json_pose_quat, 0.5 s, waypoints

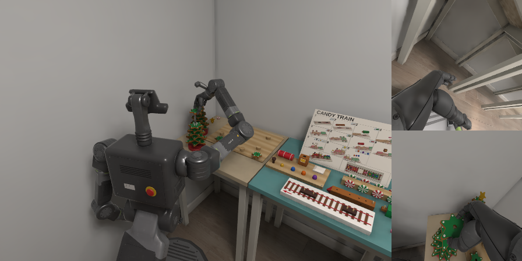R 540 -46 1123, -24 32 -91, 80 60 0, 32, tips 15 14 124, 15 76 125, 6 45 63, -10 43 56, -22 42 51. L 180 1 494, -18 -96 -22, -94 10 33, 96, tips 15 12 123, 21 -106 124, 4 -106 125, -13 -107 122, -28 -104 102. Base. Camera -620 -468 1670, 82 31 -49, 32 -95 -6
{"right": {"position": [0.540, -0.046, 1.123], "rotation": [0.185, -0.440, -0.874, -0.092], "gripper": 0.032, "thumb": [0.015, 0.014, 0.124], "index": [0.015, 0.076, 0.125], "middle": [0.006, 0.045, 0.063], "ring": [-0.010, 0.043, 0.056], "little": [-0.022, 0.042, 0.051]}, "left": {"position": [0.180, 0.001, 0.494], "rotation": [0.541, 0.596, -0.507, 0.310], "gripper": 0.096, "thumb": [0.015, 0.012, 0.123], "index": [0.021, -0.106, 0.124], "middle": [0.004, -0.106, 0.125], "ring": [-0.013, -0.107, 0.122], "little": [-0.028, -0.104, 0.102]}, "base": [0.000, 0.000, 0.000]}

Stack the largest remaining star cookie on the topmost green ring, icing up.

{"right": {"position": [0.539, -0.039, 1.117], "rotation": [0.187, -0.433, -0.877, -0.094], "gripper": 0.016, "thumb": [0.017, 0.037, 0.120], "index": [0.017, 0.054, 0.120], "ring": [-0.010, 0.044, 0.055], "little": [-0.022, 0.042, 0.050]}, "left": {"position": [0.180, 0.000, 0.494], "rotation": [0.540, 0.596, -0.507, 0.309]}}
